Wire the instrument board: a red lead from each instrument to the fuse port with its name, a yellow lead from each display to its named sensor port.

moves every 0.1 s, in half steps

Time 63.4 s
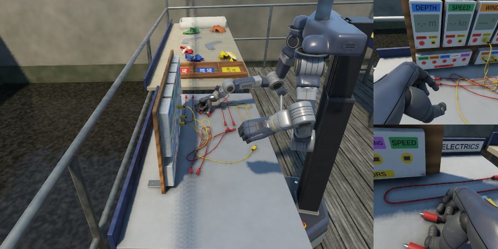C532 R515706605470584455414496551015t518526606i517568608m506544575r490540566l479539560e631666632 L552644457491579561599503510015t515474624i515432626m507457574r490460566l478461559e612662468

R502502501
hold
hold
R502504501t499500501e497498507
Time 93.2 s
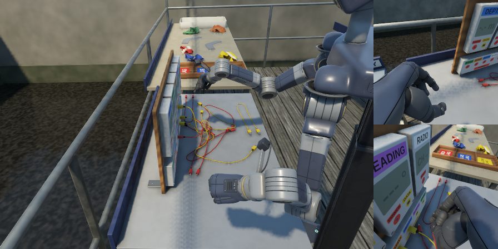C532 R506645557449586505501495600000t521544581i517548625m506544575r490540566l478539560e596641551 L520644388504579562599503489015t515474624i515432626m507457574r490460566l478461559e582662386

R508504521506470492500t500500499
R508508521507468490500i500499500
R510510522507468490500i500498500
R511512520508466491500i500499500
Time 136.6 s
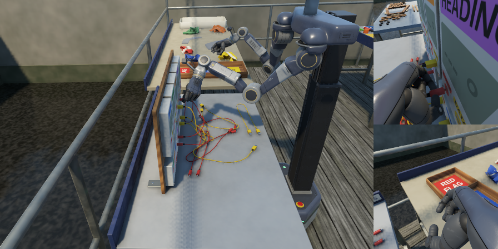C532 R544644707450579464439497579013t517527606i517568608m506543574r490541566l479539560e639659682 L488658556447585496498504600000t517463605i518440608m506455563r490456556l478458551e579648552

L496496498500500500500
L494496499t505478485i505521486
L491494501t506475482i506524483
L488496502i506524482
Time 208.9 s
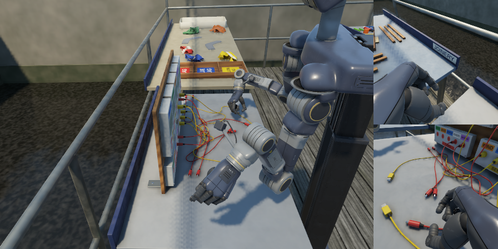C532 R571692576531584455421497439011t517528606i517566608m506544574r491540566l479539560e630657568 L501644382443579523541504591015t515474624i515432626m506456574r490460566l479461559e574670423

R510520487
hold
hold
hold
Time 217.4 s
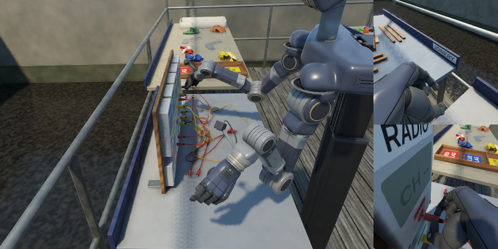C532 R491658597447585505503497600002t518534606i519556608m506545562r490543556l478542551e587653567 L501644382443579523541503591015t515474624i515432626m506456574r490460566l479461559e574670423

Rt503517490i503483489
R495496496500502500500t504523485i505478484m500500501
R492494492500508500500t505527481i506475480
R489494491500508500500
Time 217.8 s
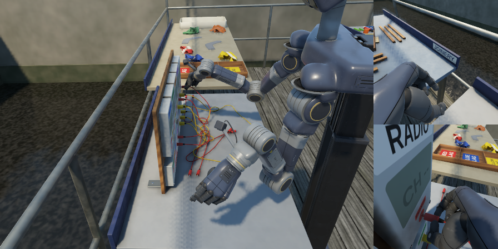C532 R491658596448585506507497600002t518534606i518557608m506545563r490543556l478542551e586652567 L501644382443579523541504591015t515474624i515432626m506456574r490460566l479461559e574670423

R486494492500504500500t505527481i507474479
R483496493
R482494492
R480494491
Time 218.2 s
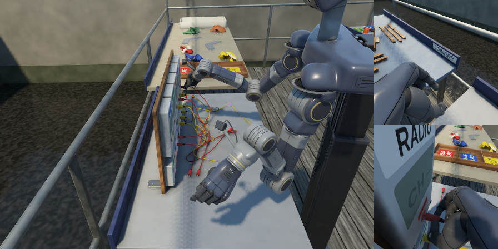C532 R490657596448585507509497600001t517535606i518557608m506545563r490543556l478542551e584651567 L501644382443579523541504591015t515474624i515432626m506456574r490460566l479461559e574670423

R479496489
R479496489t504526481
hold
R484496491502498501500
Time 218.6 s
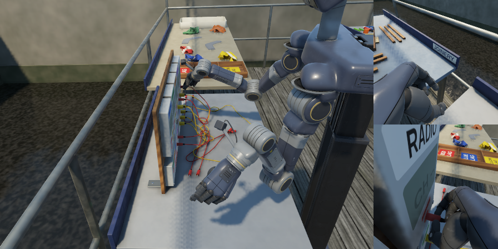C532 R489657596448585507509497600001t516536605i518558609m506545563r490543556l478542551e583651567 L501644382443579523541504591015t515474624i515432626m506456574r490460566l479461559e574670423

hold
hold
R493496495t503515491i504483489e501496507
R500498500t500501499i500498499
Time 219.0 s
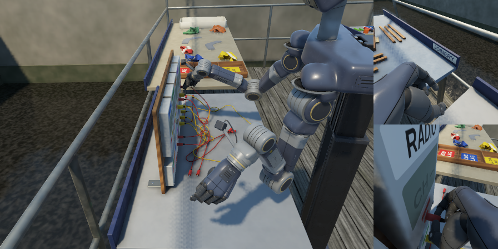C532 R489657596447585507509497600001t516536606i518558609m506545563r490543556l478542551e583651567 L501644382443579523541504591015t515474624i515432626m506456574r490460566l479461559e574670423

R500496500t500499500i500501500
R501492498t500497500i500503500
R507480499t501496500i500503500
R520466498t500493501i499507499m500499502r500499502l500499501
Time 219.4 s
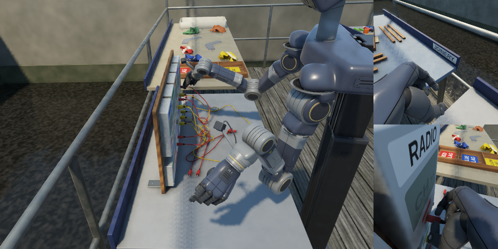C532 R489655596447585507508497600007t516532606i518562609m506545563r490543556l478542551e583651568 L500644382443579523541503591015t515474624i515432626m506456574r490460566l479461559e573670423

R545460497t501495500i499506499m500498506r500498504l500499502
R564460497t501497500m500498507r500497505l501498505
R578468496i500500499m500499507r500499506l501499503e540516504
R584476497m500500505l501499505e548520501
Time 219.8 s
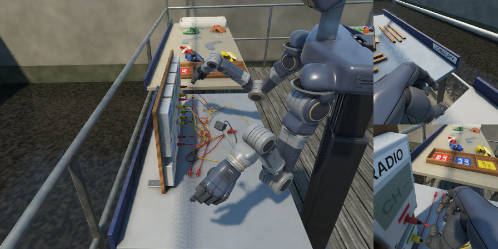C532 R503647595447585507508496600012t517528606i517566608m506543571r490541562l478540555e589653569 L501644382443579523541503591015t515474624i515432626m506456574r490460566l479461559e574670423

R580484497r500501503l500499504e544520495
R566488498r500500502e534518493
R538494497m500500501r500500502e519510497
Rl501500501e504502500
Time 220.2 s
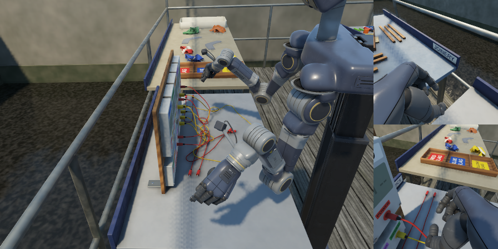C532 R515645595447585507508497600012t517528606i517566607m506543574r490541565l478539559e597656568 L501644382443579523541503591015t515474624i515432626m506456574r490460566l479461559e574670423

Rr500499501
hold
B499500500
B490498500
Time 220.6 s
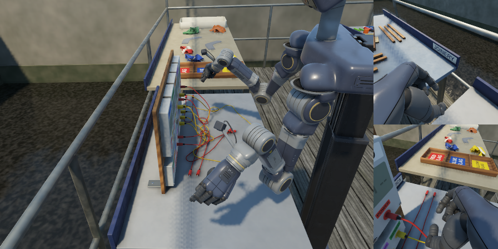C532 R515645595448585507508497600012t517528606i517566607m506543574r490540566l479539560e597656568 L501645382443579523541503591015t515474624i515432626m506456574r490460566l479461559e574670423

B476496501
B463494502
B459493503
B466494502
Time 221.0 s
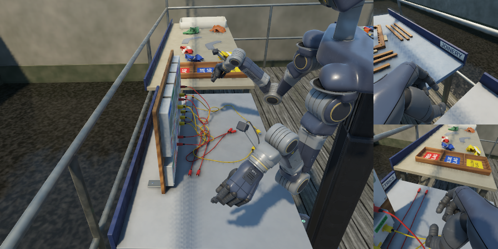C532 R531644593447585507508497600012t517528606i517566607m506543574r490540566l479539560e610657566 L519644380442578522540504591015t515474624i515432626m506456574r490460566l479461559e588670422

B482497501
hold
hold
hold
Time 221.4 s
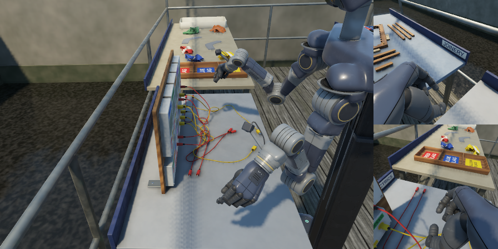C532 R531646593448585507507497600012t517528606i517566607m506543574r490540566l479539560e614656566 L518645380443579523541503591015t515474624i515432626m506456574r490460566l479461559e593670421

hold
hold
hold
hold
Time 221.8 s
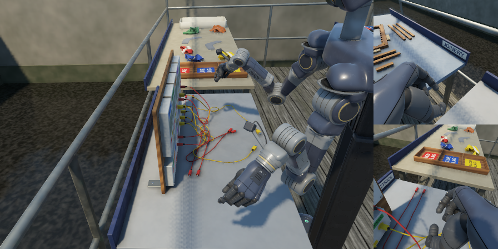C532 R533645593447585507508497600012t517528606i517566607m506543574r490540566l479539560e614656566 L520644380442579522540504591015t515474624i515432626m506456574r490460566l479461559e592670421

hold
hold
R484502471500488500500
R468506443500478500500
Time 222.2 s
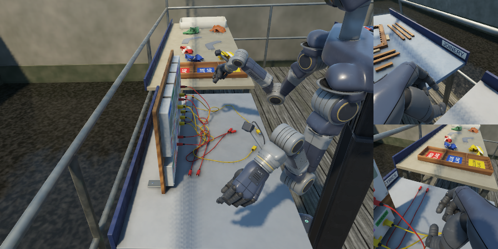C532 R529646589447585504502497600012t517528606i517566607m506543574r490540566l479539560e614656566 L519644380443579522541504591015t515474624i515432626m506456574r490460566l479461559e592670421

R456512425500470500500
R451514416499466502500e489502491
R453514410499464502500
R461512407499464502500
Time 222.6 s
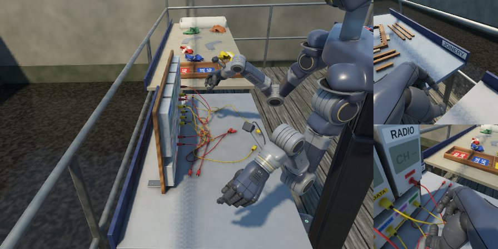C532 R519649570448585490477497597012t517528606i517566607m506543574r490540566l479539560e611657563 L519644380443579522541503591015t515474624i515432626m506456574r490460566l479461559e592670421

R474512404500464500500
R483512402500464500500e498506488
R489512399499464502500e501508487
R493512399499464502500e499508487
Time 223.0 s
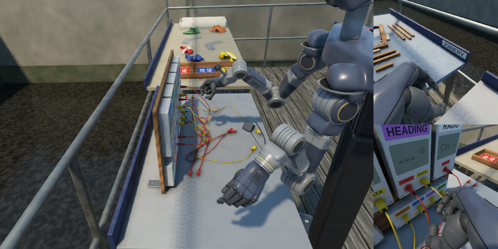C532 R515652547452585476451497587012t517528606i517566607m506543574r490540566l479539560e610659560 L520644380443579523541503591015t515474624i515432626m506456574r490460566l479461559e593670421

R497510396499464502500e495506487
R498506397499464502500e489502489
R497504396500464500500e482498490
R496504398500466500500e478496491
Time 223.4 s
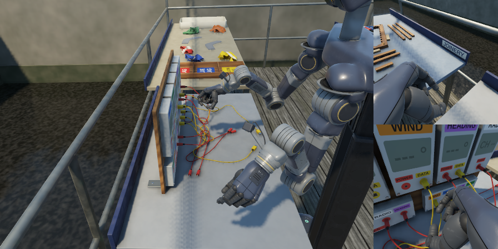C532 R514653524460584465430496571012t517528606i517566607m506543574r490540566l479539560e608659557 L520644380443579522541503591015t515474624i515432626m506456574r490460566l479461559e592670421

R494516402499466502500e483498488
R493532405497466501500e492504488
R491548414498468499500
R491562420500470500500
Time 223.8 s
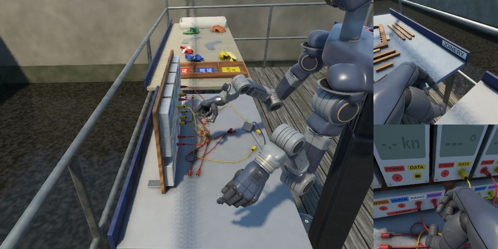C532 R512662503470584455414497551012t517528606i517566607m506543574r490540566l479539560e605660554 L520644380443579522541503591015t515474624i515432626m506456574r490460566l479461559e592670421

R490572426499472502500
R489578434499474502500
R488582436499476502500e500504489
R487582438497480501500
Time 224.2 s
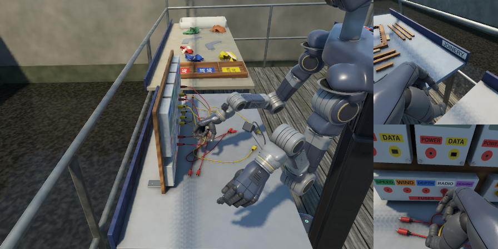C532 R510679488479584450406496534012t517528606i517566607m506543574r490540566l479539560e606662551 L520644380443579522541503591015t515474624i515432626m506456574r490460566l479461559e592670421

R489576445498484499500
R490570452500486500500
R492556462
R494540473499498502500
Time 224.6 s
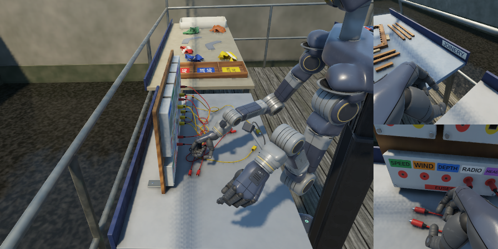C532 R508693478483584448403497526012t517528606i517566607m506543574r490540566l479539560e604662547 L519645380443579523541503591015t515474624i515432626m506456574r490460566l479461559e592670421

R498520488
hold
hold
hold
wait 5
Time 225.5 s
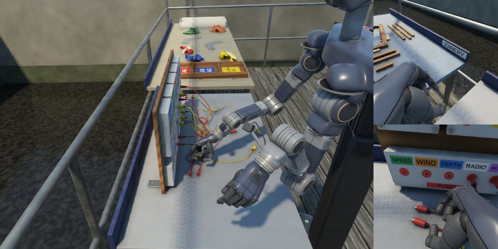C532 R507695477483584448403497526012t517528606i517566607m506543574r490540566l479539560e604663546 L520644380443579523541503591015t515474624i515432626m506456574r490460566l479461559e592670421

R498504488t500505500i500495500
R495510476
R493516465i500495500e473492486
R492520462500502500500i500496500e472490484
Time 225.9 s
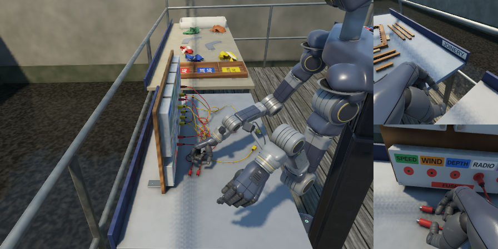C532 R506697472483584448403497526005t517532606i518562608m506543574r490540566l479539560e600662544 L520644380443579523541503591015t515474624i515432626m506456574r490460566l479461559e592670421

R493524471
R498526484t500502500i500498500
R501524494t500501501
R503518499t501504498i501494497m500500499r500500499l500500499
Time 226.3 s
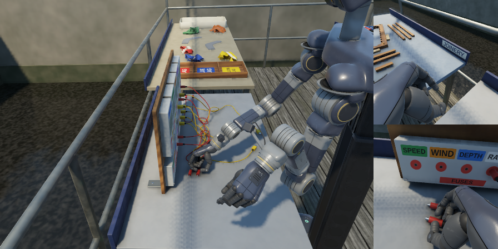C532 R505703467483584448404497527002t517534606i518559608m506543574r490540566l479539560e598661541 L519645379443579523541503591015t515474624i515432626m506456574r490460566l479461559e592670421

Rt500501500i500499500m500500501r499500500l500499500
Rt501505498i501495498m500500499r500500499l500500499
Rt501510495i502491496m500500497r500500497l500500497
Rt501511494i502490495l501500497
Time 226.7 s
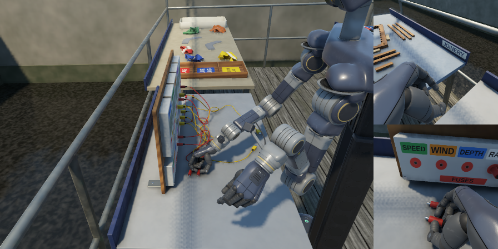C532 R505704468483584448404496527001t518534606i519557607m506543572r490540564l479539558e598661541 L520644379443579523541503591015t515474624i515432626m506456574r490460566l479461559e592670421

R504502502500498500500t501510495i501491496m500500497r500500497l501501497
R512504498500486500500t500503499i500498500m500500497r500500497l501501498
R523504497500474500500t500499501i500501502m500500497l500500498
R528504495500470500500t499495503i498508504m500500502r500500502l500500502
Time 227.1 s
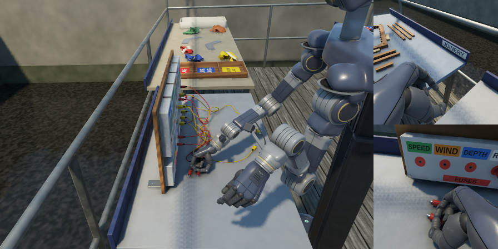C532 R507703467487584447402496517000t518540604i520552604m506543568r490540561l479540555e598661543 L520644379443579523541503591015t515474624i515432626m506456574r490460566l479461559e592670421

R529502493501470498500i498509505r500500503
R518492494501480498500i498510505m500501506r500500503l500500502
R507484499i498507503m500500502r500500502l500500502
R504484500i499503501m500500502r500500502
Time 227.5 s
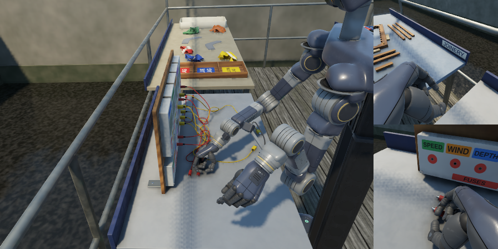C532 R511702466496584446400497503002t517535606i518562609m506543573r490540564l479540557e597659548 L519645380443579523541503591015t515474624i515432626m506456574r490460566l479461559e592670421

Ri500498499l500500502
Rr500500501
R502498501i500497499
R500496504t501495500i500503499
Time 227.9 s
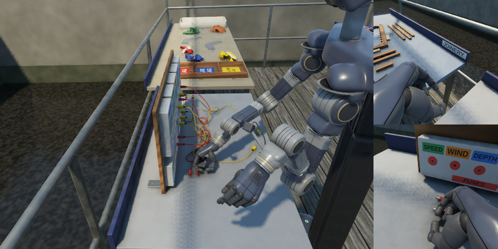C532 R511701466496584446400497503002t517535606i518560608m507543574r490540566l479540559e597659548 L520644380443579523541503591015t515474624i515432626m506456574r490460566l479461559e592670421

R502486520t500493501i499506499
R504474537e509492530
R505470544t500497500e509490534
R505474539i500501500
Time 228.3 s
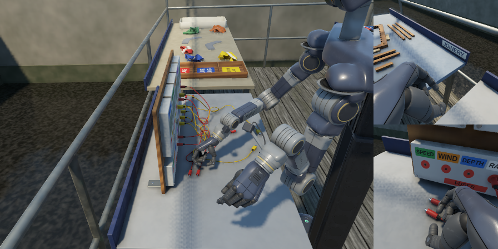C532 R511697472495584446400497503011t517528607i517566608m507543574r490540566l479540559e599657553 L519644379443579523541503591015t515474624i515432626m506456574r490460566l479461559e592670421

R505484524
hold
hold
hold
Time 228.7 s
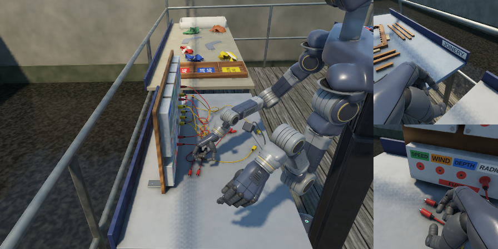C532 R512695475496584446400497503011t518528606i517566608m507543574r490540566l479540559e600657555 L520644380443579523541503591015t515474624i515432626m506456574r490460566l479461559e592670421

hold
R493502495499510502500
R485506489499520502500
R480514481500526500500
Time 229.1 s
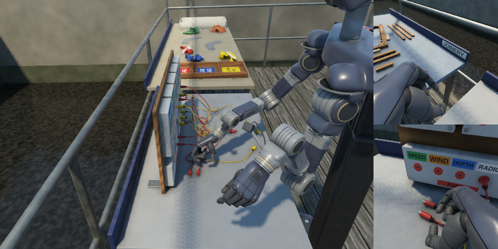C532 R510696474491584446401496510011t518528606i517566608m507543574r490540566l479540559e600659551 L520644380443579522541503591015t515474624i515432626m506456574r490460566l479461559e592670421

R479522478500528500500
R484534480500522500500
R490540487502514501500
R497536492
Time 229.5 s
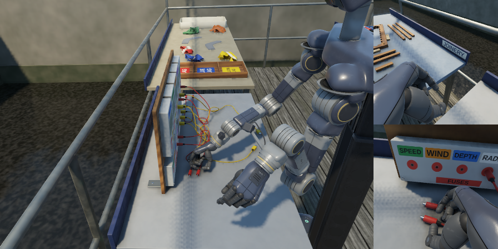C532 R505703470483584448403497526011t518528606i517566608m507543574r490540566l479540559e599661542 L519645379443579523541503591015t515474624i515432626m506456574r490460566l479461559e592670421

R500526496
R501512498
R502508501
hold
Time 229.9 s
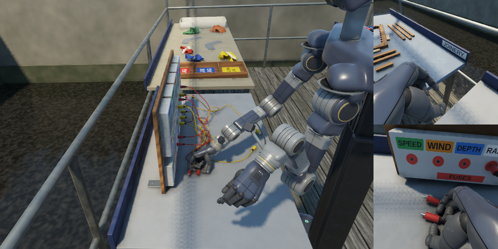C532 R505706470482584449404496527011t518528606i518566607m507543574r490540566l479540559e599662541 L520644380443579523541503591015t515474624i515432626m506456574r490460566l479461559e592670421

hold
hold
Rt499499501
Rt498499501
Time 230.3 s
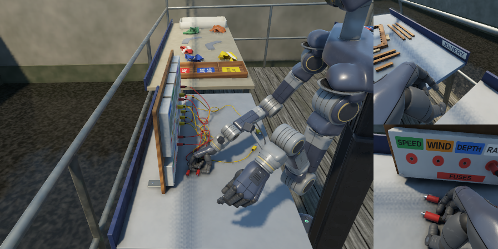C532 R505706470483584448404496526011t518528606i518566607m507543574r490540566l479540559e599662541 L520644380443579523541503591015t515474624i515432626m506456574r490460566l479461559e592670421

Rt499504501i500495501
Ri500495500
Ri500495500
Rt499503500i501495500
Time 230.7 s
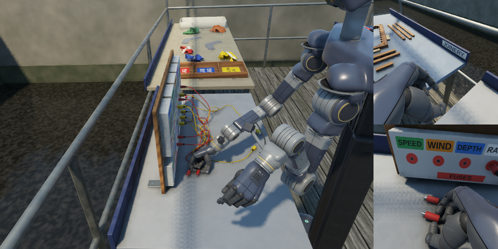C532 R505706470483584448404496526006t519531606i518561608m507543574r490540566l479540559e599662541 L520644379443579523541503591015t515474624i515432626m506456574r490460566l479461559e592670421

Ri501495500
Rt499502500i501495500
Rt499501499i500497498
Rt500509496i502491494m500500498r500501498l500500498
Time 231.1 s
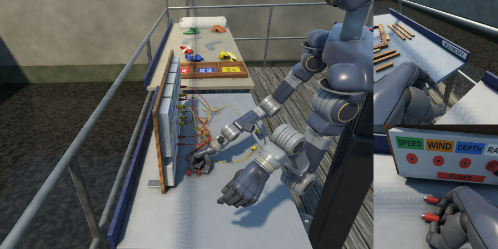C532 R505706470483584449404496526003t519532606i519558608m507543574r490540566l479540559e599662541 L520644379443579523541503591015t515474624i515432626m506456574r490460566l479461559e592670421

Rt501515493i503485491m500500497r500500497
Rt501517492i503484490m500500497r500500497l501500497
R504492502m500500497r500500497
R504470502500502500500m500500497r500500497l501501498e494494508
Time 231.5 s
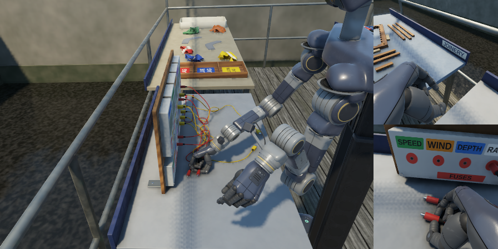C532 R505706470483584449404496527001t519534606i519556607m507543570r490540562l479540556e599662541 L520644379443579523541503591015t515474624i515432626m506456574r490460566l479461559e592670421

R505442504499506502500t501515492i503485491m500500497r500500497l500500498e493494510
R507420514500514500500t500510495i502489494m500500497r500500497l500500498
R513414521500522500500t500507496i501492496m500500497l500500498
R516418529500530500500t500509496i502491495m500500497r500501497l500501498
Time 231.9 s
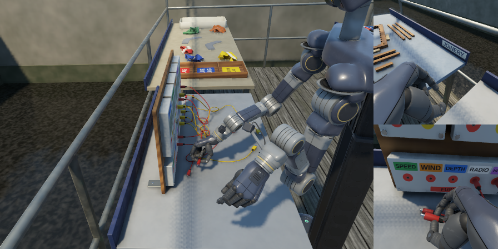C532 R506691472477584451407496536001t518534606i519557608m507543566r490540559l479540554e599661542 L519644380443579523541503591015t515474624i515432626m506456574r490460566l479461559e592670421

R519428532500534500500t500511495i502489494m500500497l500501498
R518436534500536500500t501512493i503487492m500501498l500501498e492498492
R517442536500536500500t501514492i502486491r499501499e485494494
R516448535500536500500t502516491i504484490m500501499r499502499l500501499
